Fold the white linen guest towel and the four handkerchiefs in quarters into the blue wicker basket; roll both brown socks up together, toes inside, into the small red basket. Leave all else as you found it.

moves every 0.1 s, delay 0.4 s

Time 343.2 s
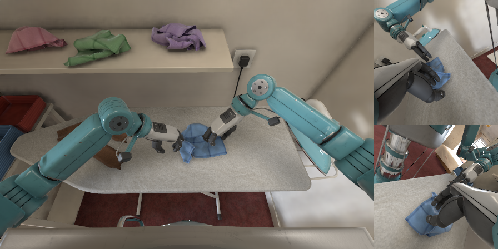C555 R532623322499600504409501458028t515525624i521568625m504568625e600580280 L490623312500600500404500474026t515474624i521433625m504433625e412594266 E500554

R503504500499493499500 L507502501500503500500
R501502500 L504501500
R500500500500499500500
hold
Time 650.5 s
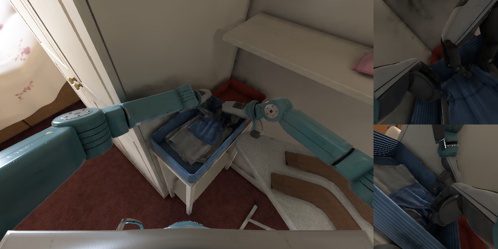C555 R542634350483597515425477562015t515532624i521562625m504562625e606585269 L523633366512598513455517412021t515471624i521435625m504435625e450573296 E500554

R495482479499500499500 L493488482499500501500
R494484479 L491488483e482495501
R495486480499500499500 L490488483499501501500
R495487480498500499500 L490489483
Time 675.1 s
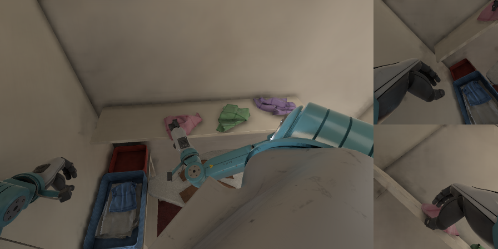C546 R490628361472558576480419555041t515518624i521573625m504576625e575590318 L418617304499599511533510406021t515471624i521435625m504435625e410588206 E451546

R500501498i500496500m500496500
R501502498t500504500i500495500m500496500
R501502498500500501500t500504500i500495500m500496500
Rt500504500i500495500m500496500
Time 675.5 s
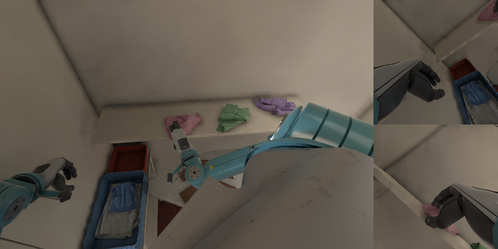C546 R490629361472558576480419555033t515522624i521568625m504571625e575591318 L418617304499599511533510406021t515471624i521435625m504435625e410588206 E451546

R500501499t500504500i500495500m500496500
R500502499t500504500i500495500m500496500
R501502498t500504500i500495500m500496500
R501502498t500504500i500495500m500496501
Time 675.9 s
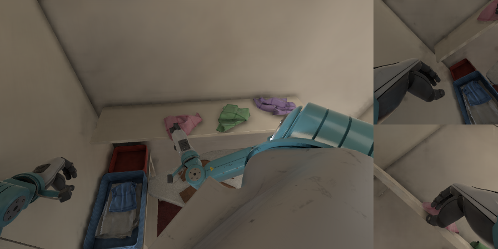C546 R491630360472558576480419555023t515526624i521562625m504566625e575591317 L418617304499599511533510406021t515471624i521435625m504435625e410588206 E451546

Rt500504500i500495500m500496501
Rt499504500i500495500m500496500
Rt499504500i500494499m500494499
Rt500504500i500494499m500494500
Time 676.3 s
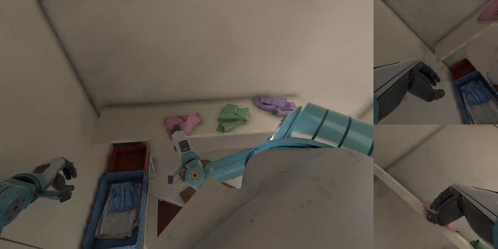C546 R491631360472558576480419555013t516531624i521557625m504561625e575591317 L418617304499599511533510406021t515471624i521435625m504435625e410588206 E451546

Rt500504500i500495499
Rt500505500m500495500
Rt500506500m500494500
hold
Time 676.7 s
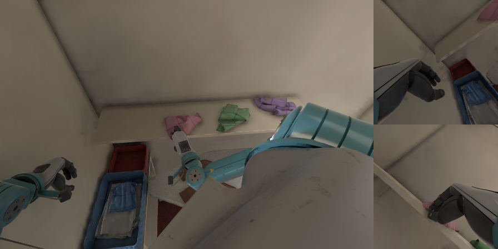C546 R491631359472558576480419555003t515535624i521551625m504555625e575592317 L418617304499599511533510406021t515471624i521435625m504435625e410588206 E451546

Rt501515495i499491496m500495497
Rt503527489i498483492m501491494
Rt504536483i497477488m501487492
Rm501487493
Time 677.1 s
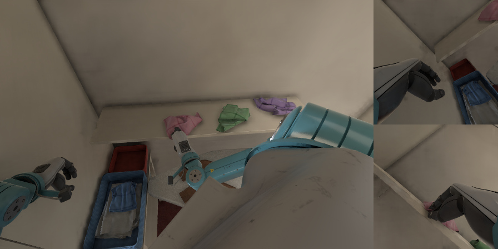C546 R491631359472558576480419555000t515536626i521550625m504551627e575592317 L418617304499599511533510406021t515471624i521435625m504435625e410588206 E451546

hold
hold
hold
hold
hold
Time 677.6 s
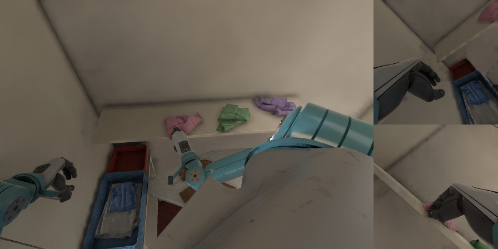C546 R491631359472558576480419555000t515537625i521550625m506551626e575592317 L418617304499599511533510406021t515471624i521435625m504435625e410588206 E451546

hold
R498497499498498499500 L501501493t500505500i500495500m500495500
R495493497497495498500 L501502484499501500500
R492489494496493498500 L501503475498502500500m500495500
R489485491494491497500 L502504468497502500500m500498500
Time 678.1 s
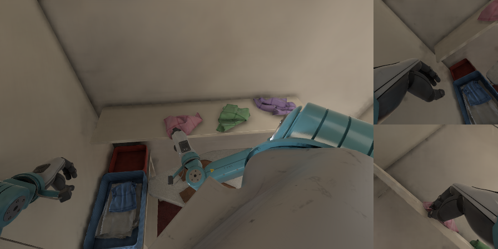C546 R491631359472558577480418554000t515537625i521550626m508550626e575592317 L418617304499599511533510406021t515471624i521435625m504435625e410588206 E451546

R486482490492489496500 L503505463496503500500
R484481489492487496500 L503505463496503500500
R483482489492486494500 L502506467497503500500
R482483489492486492500 L501506471498503500500
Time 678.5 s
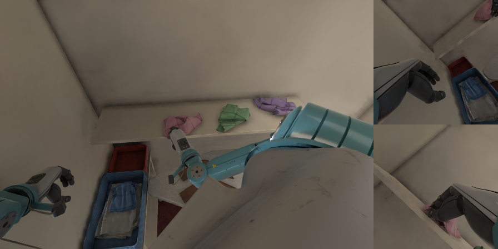C546 R489628358469562572475421556000t515537625i521550626m508550626e577589319 L418617297499600509531509406030t515475624i521431625m504431625e409589201 E451546

R481484489492486492500 L501505475498503499500
R481484489492486492500 L500505477498503499500
R482484489492486492500 L499505479499503500500
R482485489492486492500 L499506480499503500500
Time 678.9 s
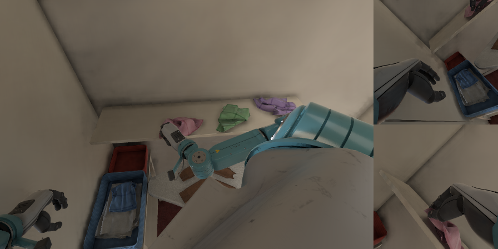C546 R481620352461574556456432559000t515537625i521550625m508550626e579581325 L419620280499600505527505404031t515476624i521430625m504430625e407589187 E451546

R481486488492486492500 L499506481498503500500
R480487487492486491500m497489494 L499506481498503500500
R481488486492486491500 L499505481499504500500
R481489485492486492500 L498505481499504500500
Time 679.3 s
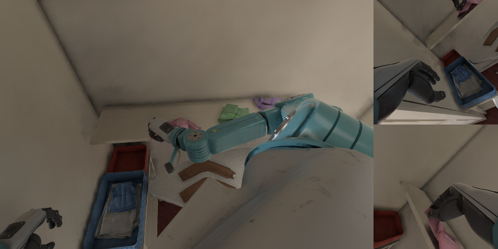C546 R473613346461584538437446555000t515537625i521550625m508550626e578573331 L420622270500600503522503403031t515476624i521430625m504430625e406588177 E451546

R481490482494486492500e480493512 L497506480499504500500
R481490480496485491500 L497506479499505499500
R482490477497485490500 L495507479499505499500
R482491474497485490500 L493507479500506500500
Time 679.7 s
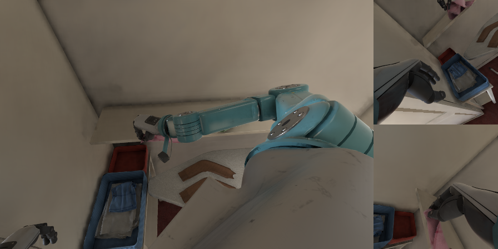C546 R465608340467592521420461545000t515537625i521549625m508550626e572569337 L419624262500600501517501402031t515476624i521430625m504430625e405585168 E451546

R482492471498485490500 L492507479500506500500
R482492469498485491500 L491507479500506500500
R482493467498485491500 L489507480500506500500
R482494466498485490500 L489507480500506500500
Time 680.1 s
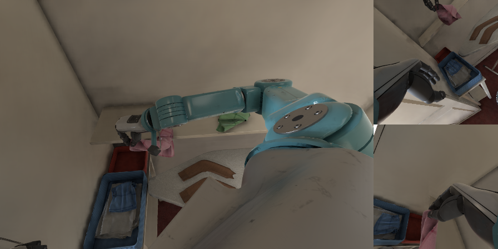C546 R457604330477597509407475528000t515537625i521549625m508550626e562567342 L417627253500600500510500401031t515476624i521430625m504430625e405580159 E451546

R484494468498487491500 L490507481500506500500
R487495471498489493500 L490506484500505500500
R491497478499491495500 L492505488500503500500
R493498485500494496500 L495503492500502500500
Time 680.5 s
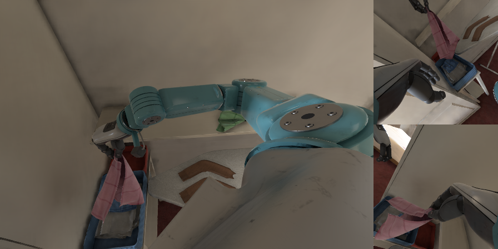C546 R450602318488599503401487509000t515537625i521549625m508550626e546568344 L414630245500600500502500400031t515476624i521430625m504430625e405572149 E451546

R496499492500497498500
L499500499
hold
L500500500
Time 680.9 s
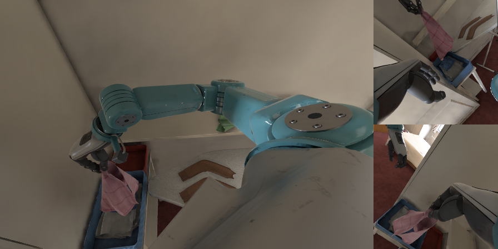C546 R445599305499600500400499490000t514537625i521548625m509550626e531569343 L409633237500600500494500400031t515476624i521430625m504430625e405566144 E451546

hold
hold
hold
hold
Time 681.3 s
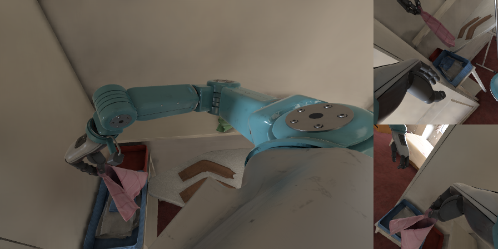C546 R444599303500600500401500489000t514537625i521548625m509550626e529568343 L409633237500600500494500400031t515476624i521430625m504430625e405565143 E451546

hold
E508501
E531505
E563511
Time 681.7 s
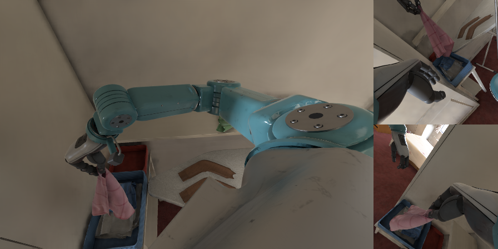C546 R444599303500600500401500489000t514538625i521548625m509550626e529569343 L409633237500600500494500400031t515476624i521430625m504430625e405565144 E451546

E595517
E617521
E625522
E617521
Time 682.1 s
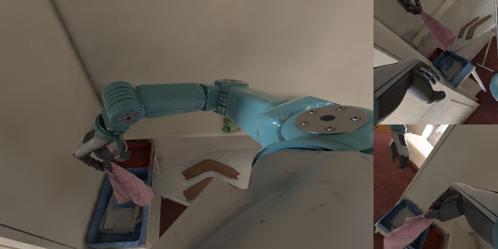C547 R447599306500600500400500493000t514538625i521548625m509550626e533568342 L409633241500600500490500401031t515476624i521430625m504430625e401565148 E454546

E595517
E560511
hold
hold
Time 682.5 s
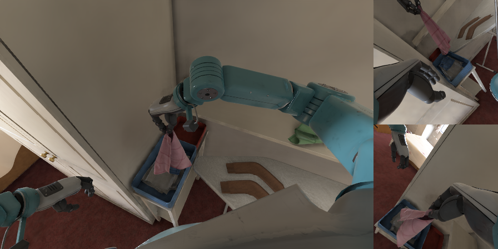C551 R488597324500600500408500539000t514538625i521548625m509550626e581567318 L425631283500600500446500416031t515476624i521430625m504430625e376563204 E480551

hold
hold
hold
hold
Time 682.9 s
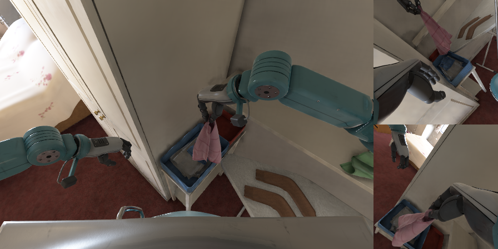C555 R521596325500600500426500567000t514538625i521548625m509550626e606565288 L447630307500600500421500438031t515476624i521430625m504430625e375562248 E500554

hold
hold
B496495494
B490485484
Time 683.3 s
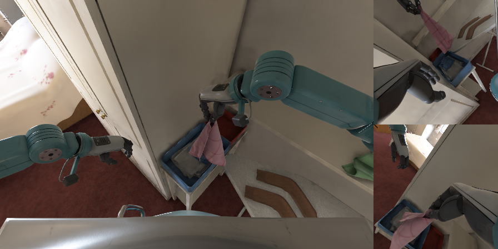C555 R521596325500600500426500567000t514538625i521548625m509550626e607565287 L448630307500600500421500439031t515476624i521430625m504430625e375562249 E500554

B483475474
R506499497 B476467465
B470460457
B466455451
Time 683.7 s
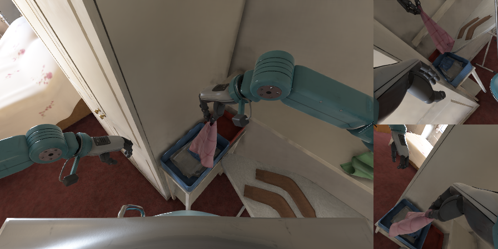C555 R522596325501600500426501567000t514538625i521548625m509550626e607565288 L448630307500600500421500439031t515476624i521430625m504430625e376562248 E500554

B463452447
B462451445
B463452446
B465455450
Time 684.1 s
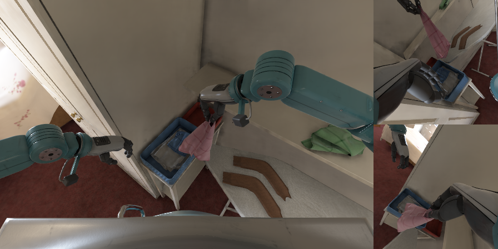C555 R521596325500600500426500568000t514538625i521548625m509550626e607565287 L448630307500600500421500439031t515476624i521430625m504430625e375562249 E500554

B469459455
B474466462
B481474471
B488483481
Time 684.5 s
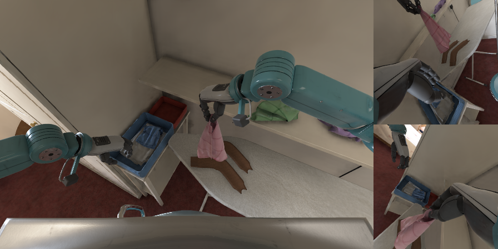C555 R521596325500600500426500567000t514538625i521548625m509550626e602565291 L448630307500600500421500439031t515476624i521430625m504430625e371562249 E500554

B495492491
B499494494
B501485489
B501472479
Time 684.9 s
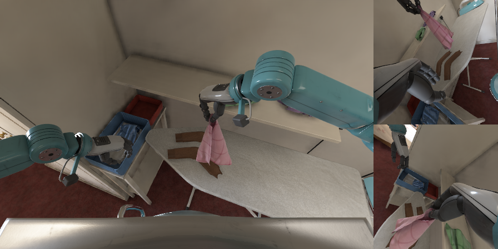C555 R521596325500600500426500567000t514538625i521548625m509550626e606565288 L448630308499600500421500439031t515476624i521430625m504430625e374562250 E500554

B500460470
B499450462
B498443457
B498440453
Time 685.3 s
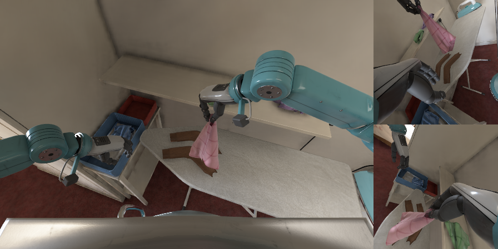C555 R522596325501600500426501567000t514538625i521548625m509550626e607565288 L449630307501600500421501439031t515476624i521430625m504430625e376562248 E500554

B499439452
B499440453
B499444457
B499450462
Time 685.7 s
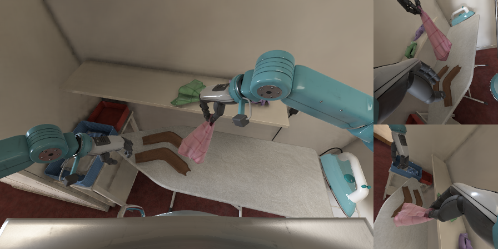C555 R521596325500600500426500568000t514538625i521548625m509550626e602565289 L448630307500600500421500439031t515476624i521430625m504430625e371562246 E500554

B499459468
B500470476
B500482485
hold
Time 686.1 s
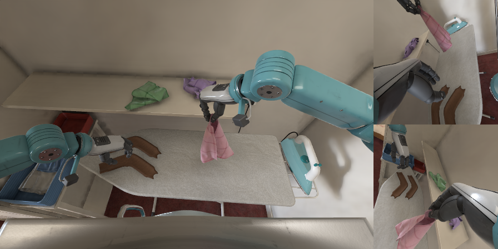C555 R521596325500600500426500567000t514538625i521548625m509550626e602565288 L448630307500600500421500439031t515476624i521430625m504430625e371562247 E500554

hold
hold
hold
hold
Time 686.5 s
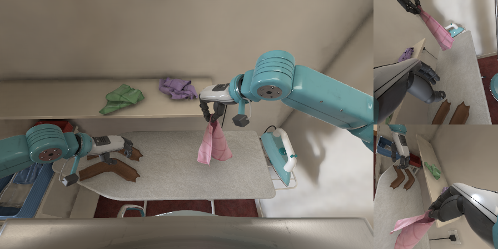C555 R521596325500600500426500567000t514538625i521548625m509550626e605565287 L448630307499600500421500439031t515476624i521430625m504430625e374562249 E500554

hold
hold
hold
hold
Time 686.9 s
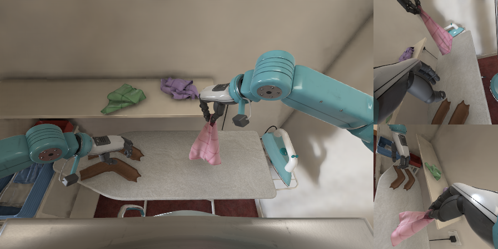C555 R521596325500600500426500567000t514538625i521548625m509550626e607565287 L448630308500600500421500439031t515476624i521430625m504430625e376562249 E500554

hold
hold
hold
hold
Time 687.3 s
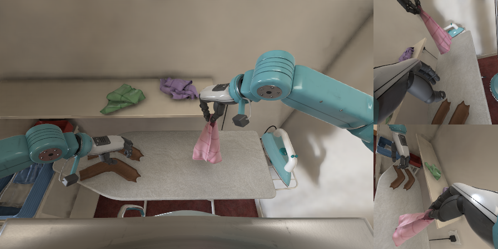C555 R521596325500600500426500567000t514538625i521548625m509550626e607565287 L448630307500600500421500439031t515476624i521430625m504430625e375562249 E500554

hold
hold
hold
hold
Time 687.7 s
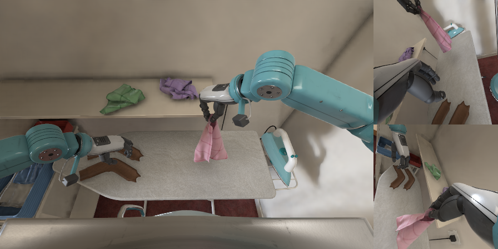C555 R521596325500600500426500567000t514538625i521548625m509550626e607565287 L448630307500600500421500439031t515476624i521430625m504430625e375562249 E500554

hold
hold
hold
hold
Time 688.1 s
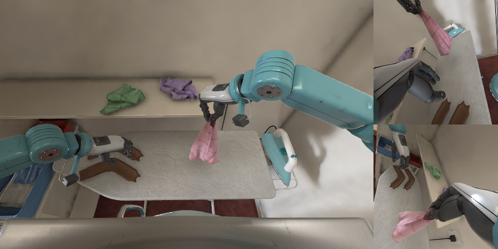C555 R521596325500600500426500567000t514538625i521548625m509550626e607565287 L448630307500600500421500439031t515476624i521430625m504430625e375562249 E500554

hold
hold
hold
hold
